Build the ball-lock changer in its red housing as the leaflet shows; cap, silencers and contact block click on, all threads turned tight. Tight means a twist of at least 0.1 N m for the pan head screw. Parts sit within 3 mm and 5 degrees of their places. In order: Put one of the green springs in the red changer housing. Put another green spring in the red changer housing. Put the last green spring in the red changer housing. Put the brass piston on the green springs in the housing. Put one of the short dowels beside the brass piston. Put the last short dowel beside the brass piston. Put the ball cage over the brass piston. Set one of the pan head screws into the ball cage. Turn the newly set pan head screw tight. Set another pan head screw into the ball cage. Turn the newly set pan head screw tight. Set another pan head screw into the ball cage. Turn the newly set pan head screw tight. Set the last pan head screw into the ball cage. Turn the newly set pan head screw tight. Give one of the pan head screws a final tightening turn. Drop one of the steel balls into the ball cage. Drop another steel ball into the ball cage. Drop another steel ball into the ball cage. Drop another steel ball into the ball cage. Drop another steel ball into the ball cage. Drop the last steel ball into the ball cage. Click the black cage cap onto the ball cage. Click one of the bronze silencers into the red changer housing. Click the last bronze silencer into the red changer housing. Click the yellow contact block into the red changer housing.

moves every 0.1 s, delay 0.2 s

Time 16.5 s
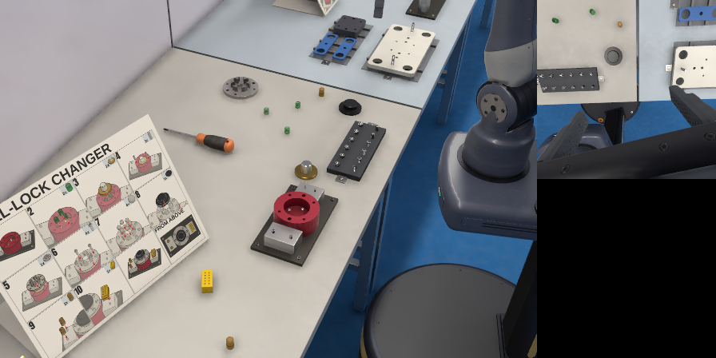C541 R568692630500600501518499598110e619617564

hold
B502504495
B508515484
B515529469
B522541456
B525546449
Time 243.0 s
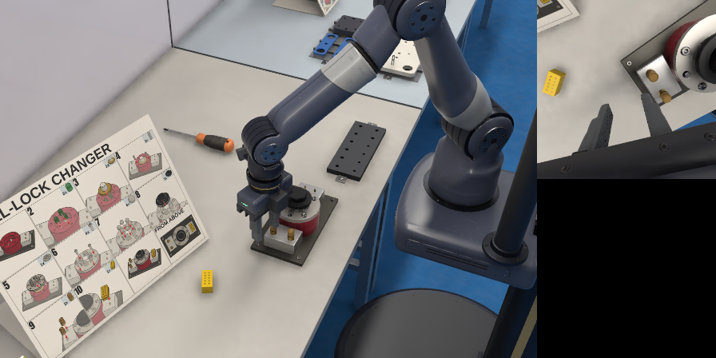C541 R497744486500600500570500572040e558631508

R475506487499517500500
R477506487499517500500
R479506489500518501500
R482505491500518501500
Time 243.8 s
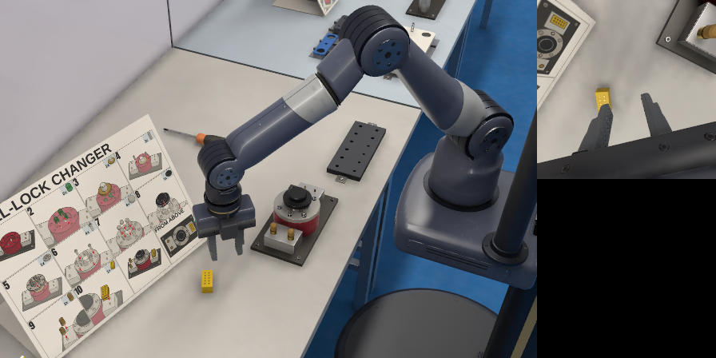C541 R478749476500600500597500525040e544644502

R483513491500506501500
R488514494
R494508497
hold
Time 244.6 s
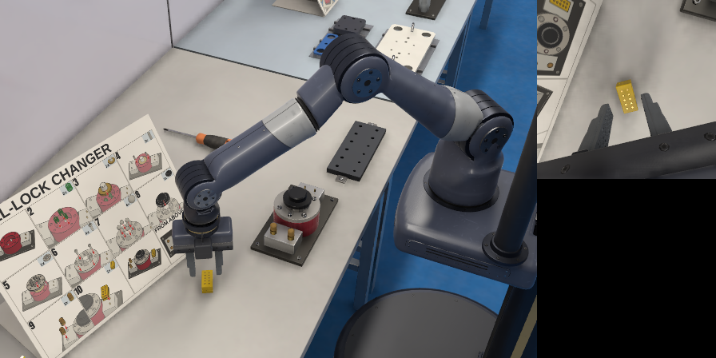C541 R469756471499600500600501509040e537655498

R502518501500502500500
R501515501500502500500
R501509501
hold
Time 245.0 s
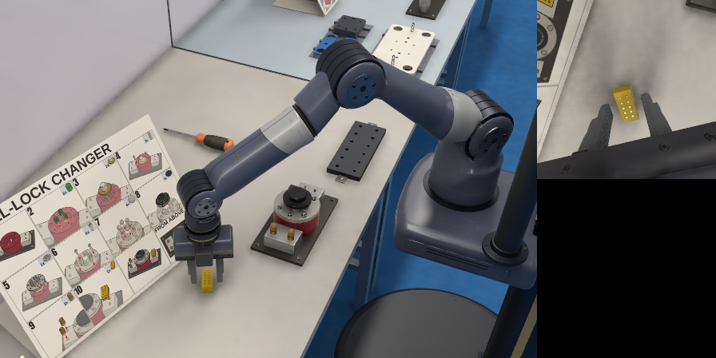C541 R469762471499600500600501507040e536657498

hold
R501499500500500500472
hold
hold
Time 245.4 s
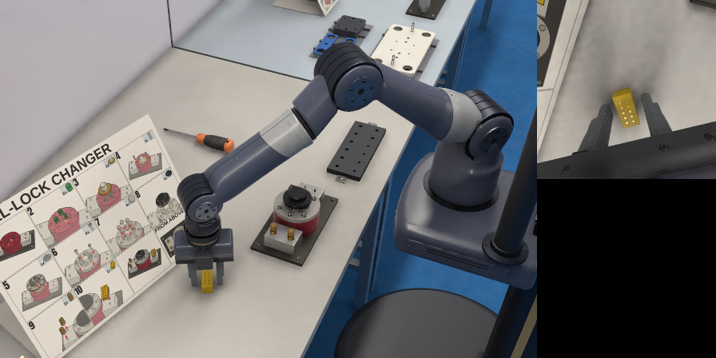C541 R469764471499600500600501506040e535658497

hold
hold
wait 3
R501482501
R501465501
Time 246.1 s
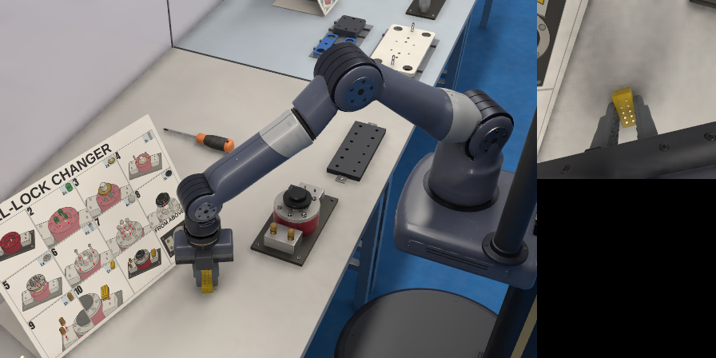C541 R469764471499600500600501506021e535659497

R502455501
R504455504
R511455512
R519461520500498500500
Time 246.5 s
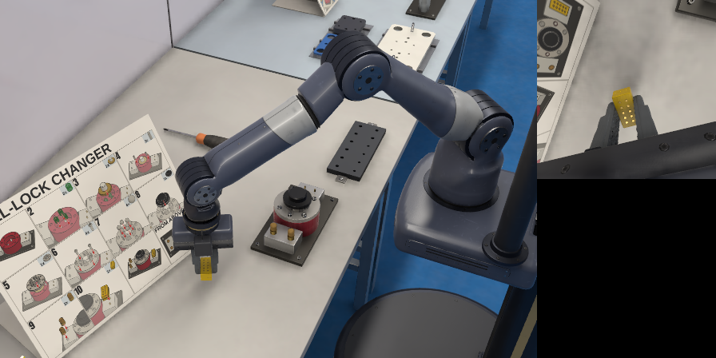C541 R469752471499600500600501506021e538653499

R521474522500492500500
R519487521500485500500
R521495523501482499500
R526497528501482499500
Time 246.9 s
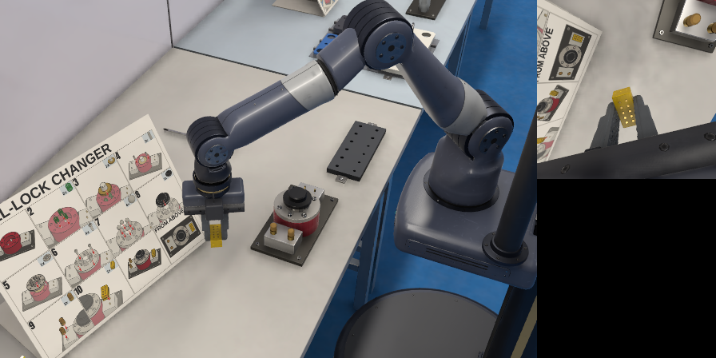C541 R475736478499600500599501512021e547640504

R530498533500482500500
R532498536500482500500
R533498536500482500500
R533499536500482500500
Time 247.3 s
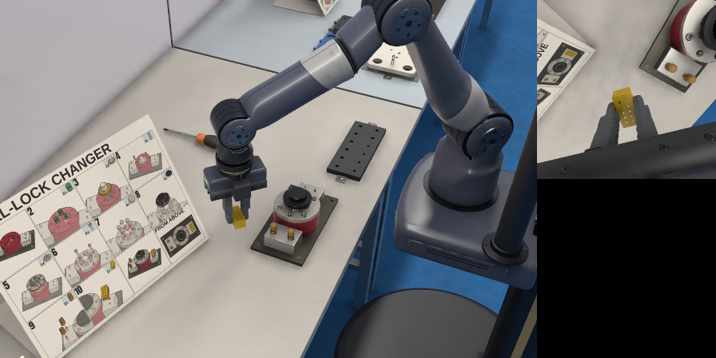C541 R486735490499600500592501538021e555632511

R533499536500482499500
R533499536501481499500
R532499536501481500500
R531500535500482500500
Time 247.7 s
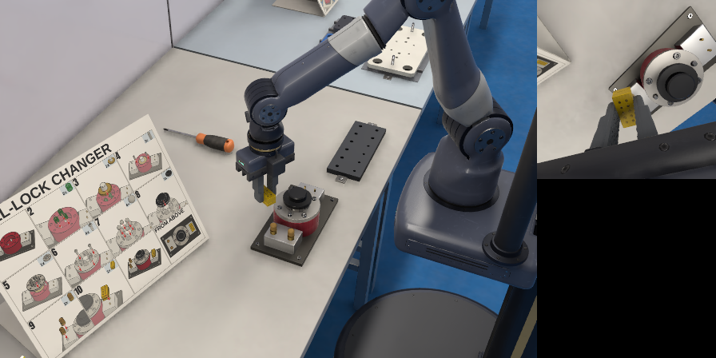C541 R500735505499600500579501562021e566625518

R528500530500482500500
R523501525500482500500
R520505523501484500500
R519510522501488499500
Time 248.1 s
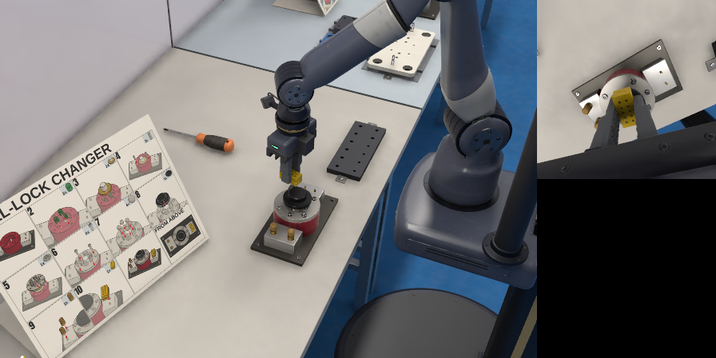C541 R513735520499600500558501581021e576620524

R518521520500493499500
R516530517
R509530510
R503523503
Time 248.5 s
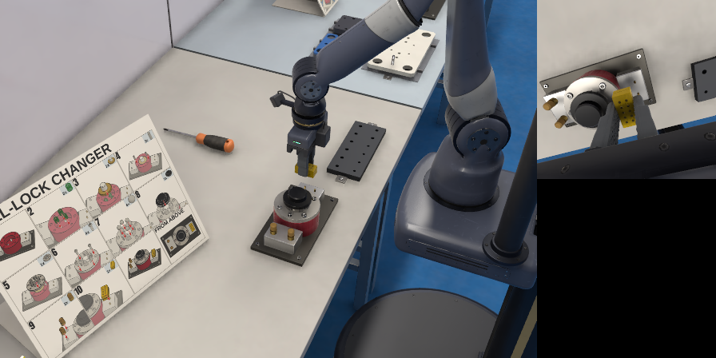C541 R521740529499600500542500591021e578619527

R501513500
R501504500500500501500
hold
hold
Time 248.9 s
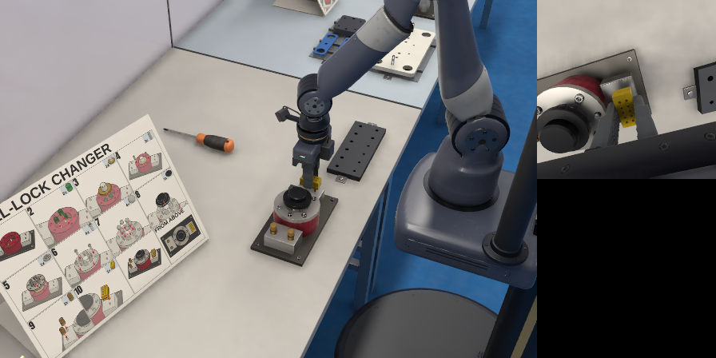C541 R523750531500600500542500591021e571622528

hold
R500500500
R500501500
R500503501
R500504501
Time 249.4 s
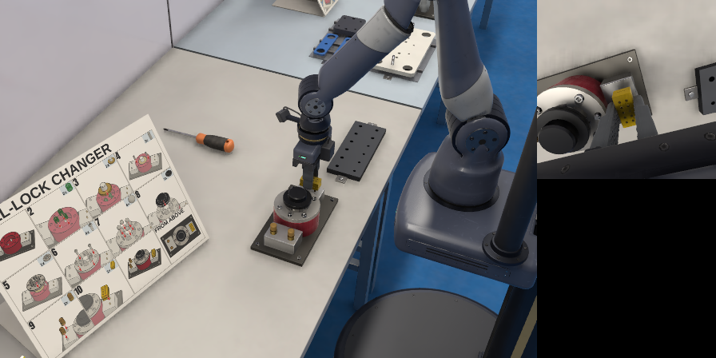C541 R523751531499600500542500591021e571622528

R500504500
R501503500
R501503501
R501504501
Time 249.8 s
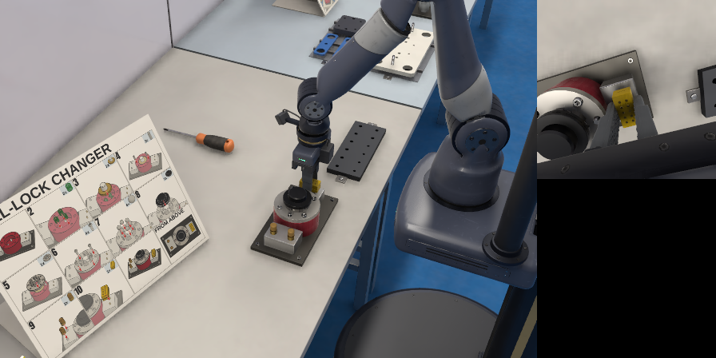C541 R523752531499600500542500591021e569623529

hold
hold
R501500500
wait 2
R500501500
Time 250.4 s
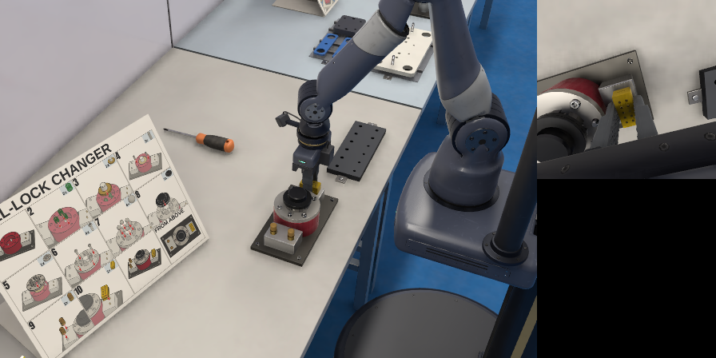C541 R523754531499600500542500591021e568623529

R500502500
R501504500
R501505501
R501506501
R501507501
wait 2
R501502500
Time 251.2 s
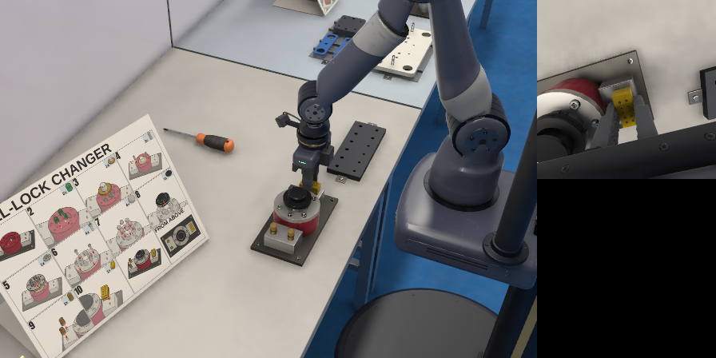C541 R523754531499600500542500591021e568623529

R501498500
hold
hold
R501497501500500500510
R501497501500500500508
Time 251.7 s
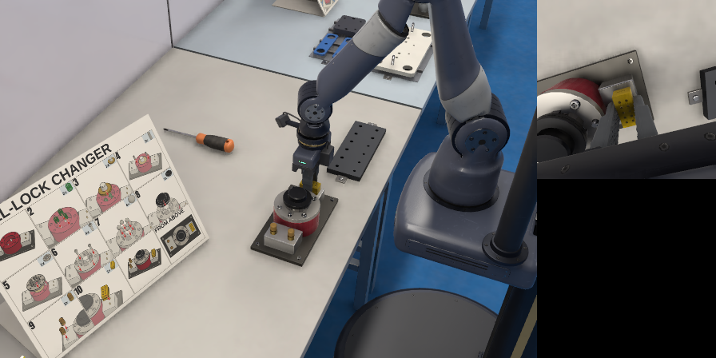C541 R523754531499600500542500591021e568623529

hold
hold
R500498500
R500486500
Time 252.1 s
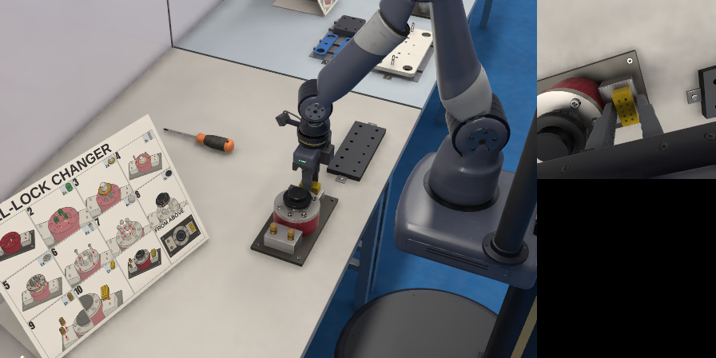C541 R523753531499600500542500591029e569623529

R501471501500500500531
R504457506
R506451512
R508458516
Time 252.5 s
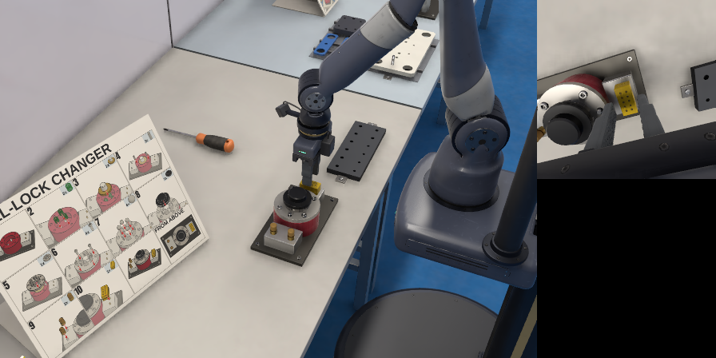C541 R523745532499600500542500591035e574621528

R508470516
R505485511
R502495504
hold
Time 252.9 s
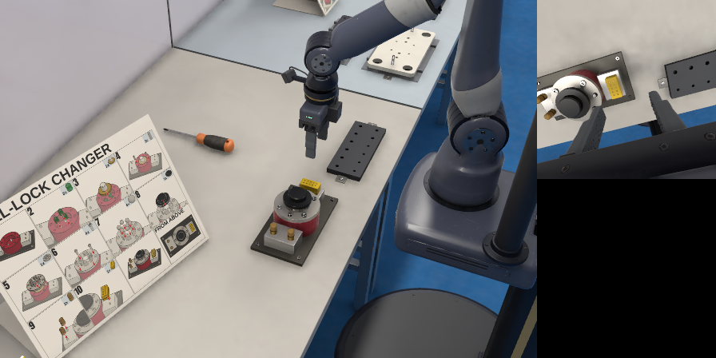C541 R526729538499600500542500591060e590616529

hold
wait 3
R500501500
hold
hold
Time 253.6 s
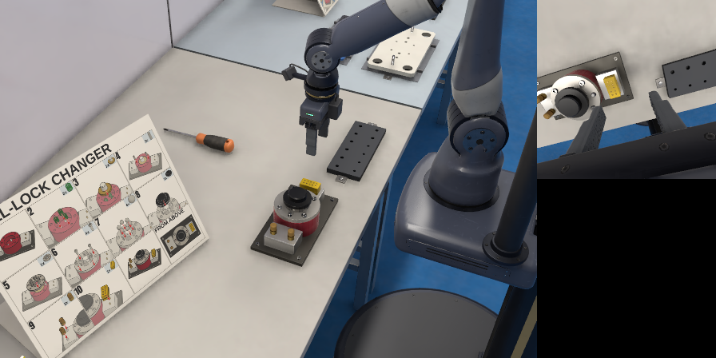C541 R527728538499600500542500591060e591616529

hold
hold
hold
hold
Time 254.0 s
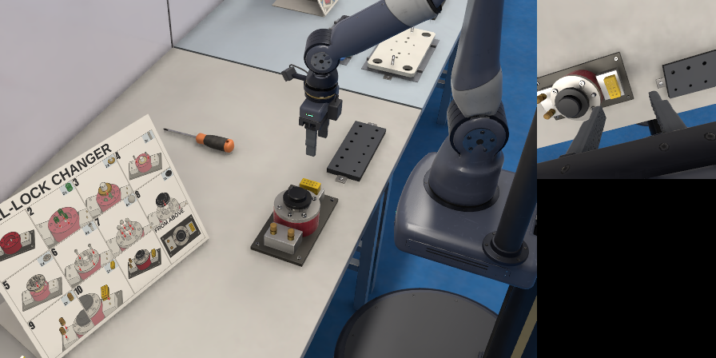C541 R526729538499600500542500591060e591616529

hold
hold
hold
hold
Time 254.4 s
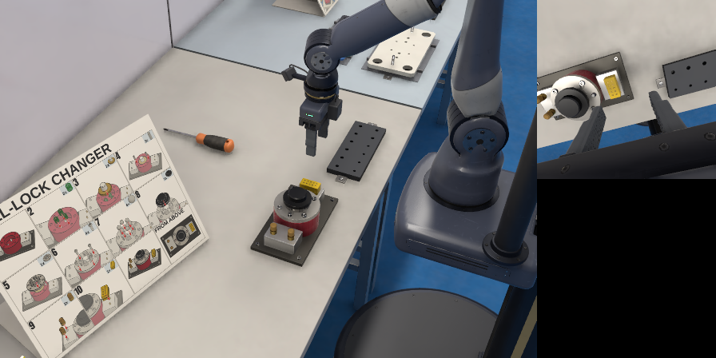C541 R526729538499600500542500591060e591616529

done
